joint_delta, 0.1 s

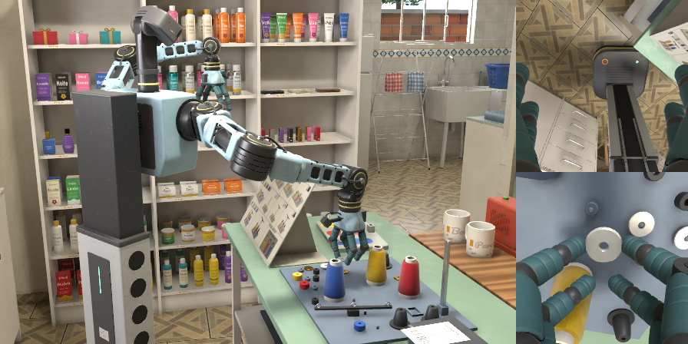R joints 106 121 -121 102 78 -74 -85, 233 -590 86, 0 0 -100, 35 94 0, 25, tips 19 -19 131, 19 22 131, -19 13 129, -19 -13 129. L joints 129 34 -107 88 -59 97 -39, 471 147 418, 0 0 -100, 0 -100 0, 112, tips 19 66 131, 19 -66 131, -19 -66 131, -19 66 131. Torso joints 733. Base. Camera -1009 -1306 672, 75 62 -24, 64 -77 -1

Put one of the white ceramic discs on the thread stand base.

R509417521497528465567485t500507498i500490497m500500501r500500501 L499499500498500500499500 B500500500
